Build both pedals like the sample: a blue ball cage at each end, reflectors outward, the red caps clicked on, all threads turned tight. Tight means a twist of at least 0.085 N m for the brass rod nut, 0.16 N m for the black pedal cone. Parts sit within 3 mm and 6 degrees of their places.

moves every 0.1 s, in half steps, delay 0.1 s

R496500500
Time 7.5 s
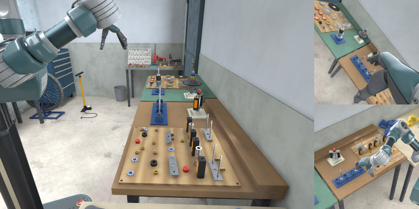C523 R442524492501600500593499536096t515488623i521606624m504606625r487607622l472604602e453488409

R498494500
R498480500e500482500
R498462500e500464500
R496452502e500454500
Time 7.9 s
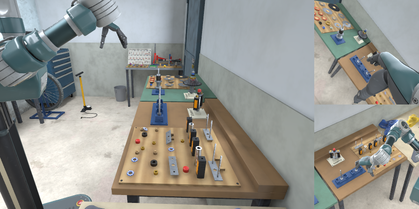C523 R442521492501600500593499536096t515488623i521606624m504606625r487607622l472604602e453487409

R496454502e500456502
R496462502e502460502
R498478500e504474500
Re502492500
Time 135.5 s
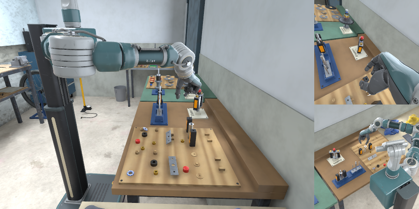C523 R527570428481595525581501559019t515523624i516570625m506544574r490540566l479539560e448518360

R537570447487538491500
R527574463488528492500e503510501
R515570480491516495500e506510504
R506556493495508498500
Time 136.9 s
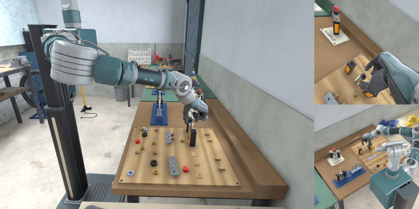C523 R536592416493598518593500536019t515523625i516570625m506544574r490540566l479539560e447523360

R496512502
R496512502
R497510503
R499510503
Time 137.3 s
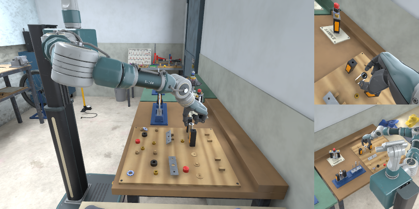C523 R535595416493598518593500536019t515523625i516570625m506544574r490540566l479539560e448524360

R499510503
R497510503
R497510503
R497510503
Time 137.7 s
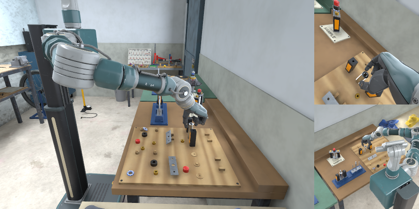C523 R535597416493598518593500536019t515523625i516570625m506544574r490540566l479539560e448525360

R499508503
hold
hold
R496498502
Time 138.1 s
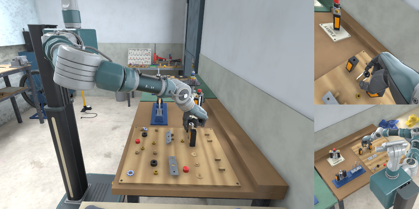C523 R536599416493598518593500536019t515523625i516570625m506544574r490540566l479539560e448526361

hold
Rt500504500i500499500
Rt500506500i500496500
Rt500506500
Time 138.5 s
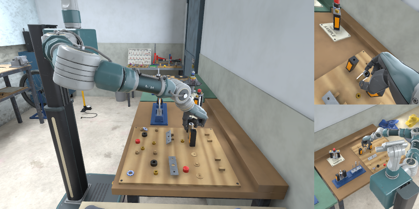C523 R535599416493598518593500536018t515524625i516570625m506544574r490540566l479539560e448526361

Rt500505500i500496500
Rt500504500i500496500
Rt500505500i500496500
Rt500505500i500496500
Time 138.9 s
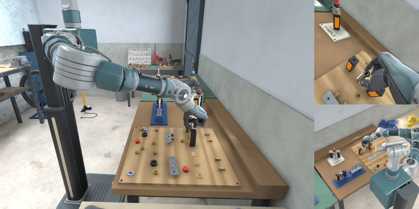C523 R535599416493598518593500536009t515531625i516565625m506544574r490540566l479539560e448526361

Rt500502499i500498499
Rt501508497i501492498m500500498r500500498l500500499
Rt501514495i502487496m500500497r500500497l500500497
Rt501515495i502485495m500500497r500500497
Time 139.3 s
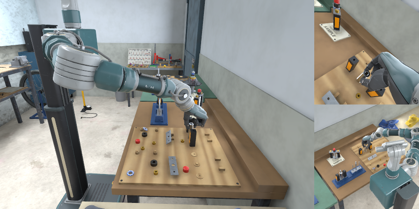C523 R535599416493598518593500536006t515533624i516564625m506544574r490540566l479539559e448526361

Rt501515495i502485495m500500497r500500497l501500497
Rm500500497r500500497
Rm500500497r500500497l501501498
Rm500500497r500500497l500500498
